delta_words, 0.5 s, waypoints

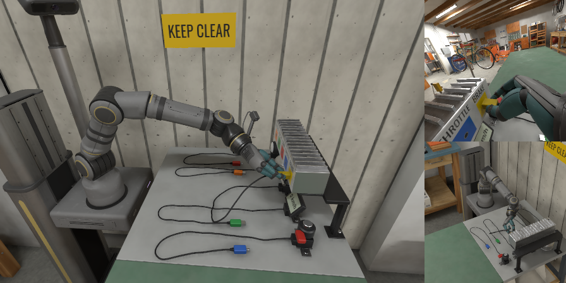R 173 370 470, 85 52 -10, -12 0 -99, 3, tips 12 29 103, 13 53 105, 6 38 53. Base. Camera 536, -1 50 87, 100 2 0

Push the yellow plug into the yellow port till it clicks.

R up 2 away 1 tipaway 0 open 4t500497500i500503500m500500501 B500500500
